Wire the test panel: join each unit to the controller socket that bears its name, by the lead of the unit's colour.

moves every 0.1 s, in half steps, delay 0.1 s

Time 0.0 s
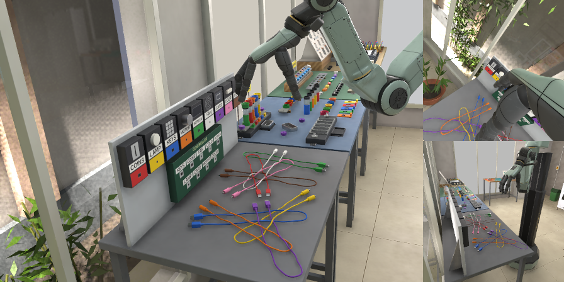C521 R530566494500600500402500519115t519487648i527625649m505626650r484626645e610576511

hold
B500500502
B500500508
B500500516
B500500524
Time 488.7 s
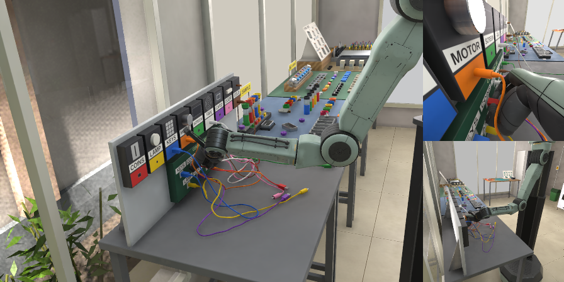C521 R473647568443576529545500589002t522541629i524570631m508552578r486549571e577606501

R499504498
R500504497
R505506496r500502499
R508506494
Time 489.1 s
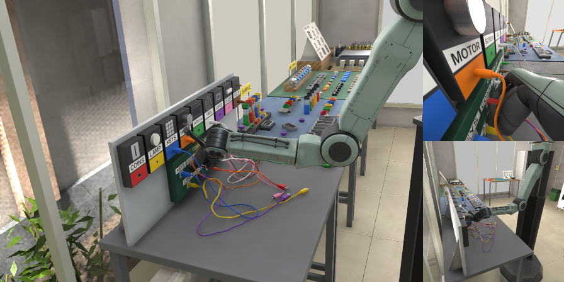C521 R473647568443576530545500589002t522541629i524570631m508553576r486550568e578607501

R512506493
R515506490
R520506489t503528483i506473481m500501500
R522504489
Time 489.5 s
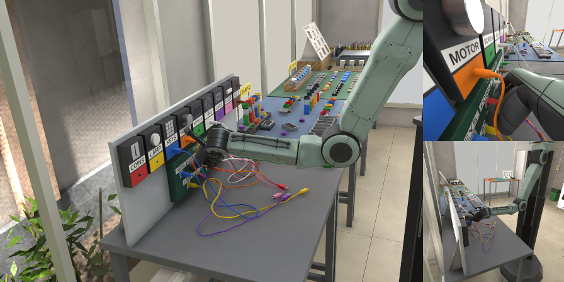C521 R473647568442576529545500589002t524540629i524570632m508554576r486552567e579607500

R525504487
R527504486
R521500488
R518500490
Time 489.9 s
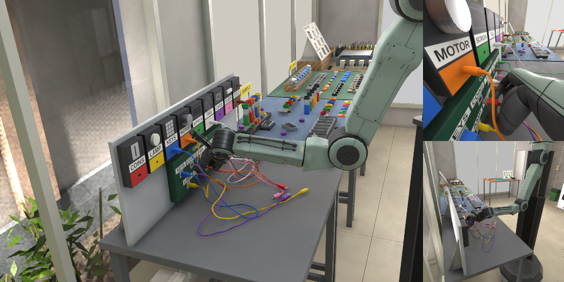C521 R479647565443577529545500589002t523541629i524570632m508554576r486552567e584609499

R513502494
R510500497
hold
hold
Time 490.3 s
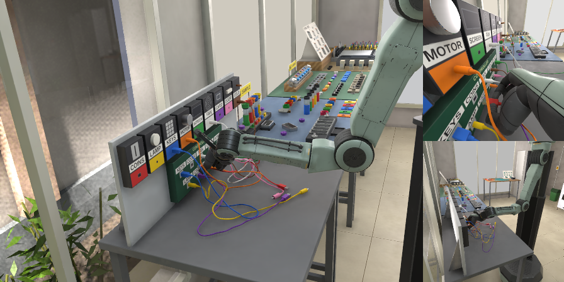C521 R481647564443577529545500589002t522541629i524570632m508554576r486552567e587610498

hold
hold
hold
hold
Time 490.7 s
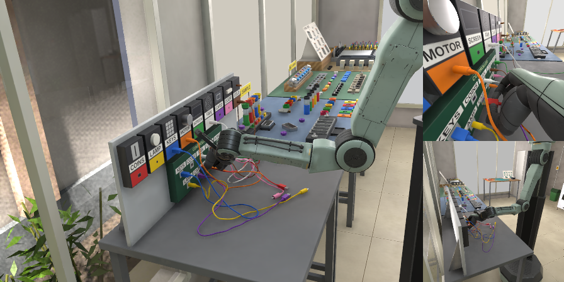C521 R481647564443577529545500589002t522541629i524570632m508554576r486552567e587610498

hold
hold
hold
hold
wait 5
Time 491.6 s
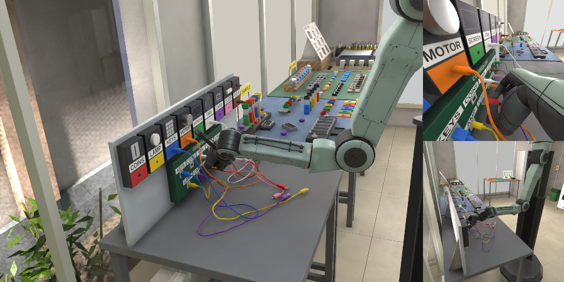C521 R481647564443577529545500589002t522541629i524570632m508554576r486552567e587610498

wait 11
R513494503t504526484i506473481
R529486507500498500500t504522487i505476484
R552478509499492498500t503519489i504479487
R573474510498484494500t503518491i504481489
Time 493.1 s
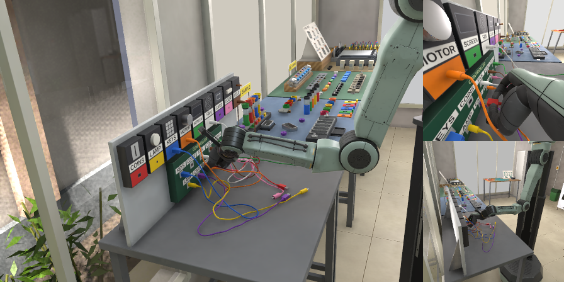C521 R486645565442577528544500590002t522541629i524570632m508554576r486552567e590611498

R588478503497474490500t502516492i503482490
R590488496494462484500t502515492i503483490
R578500490496456483500t502515493i503484491
R562508488497454484500t502514493
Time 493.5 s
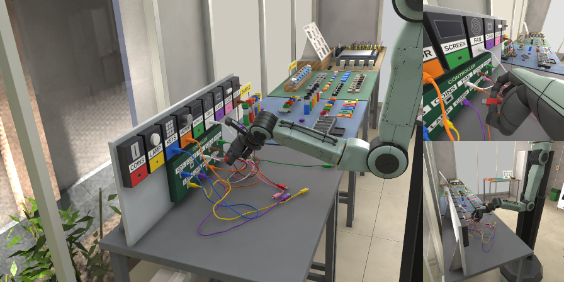C521 R505642565445583512522500598001t521541629i533568632m508554576r486552567e608614494

R547516487500454484500i492488492
R531522490503452487500t505513493
R521526491502452490500t506513494
R518526490501452492500i503486493
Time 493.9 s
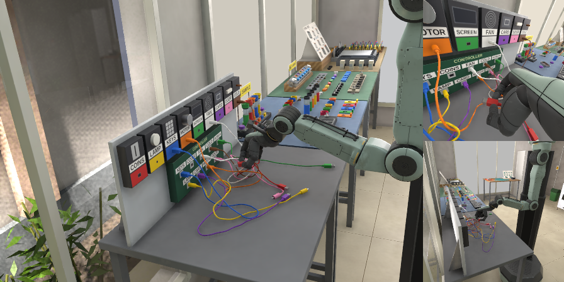C521 R514646561454588494485499599003t521540629i524569632m508554576r486552567e619615489

R517528489501452492500
R515528490504452492500
R514530491505450493500
R512532490505450493500
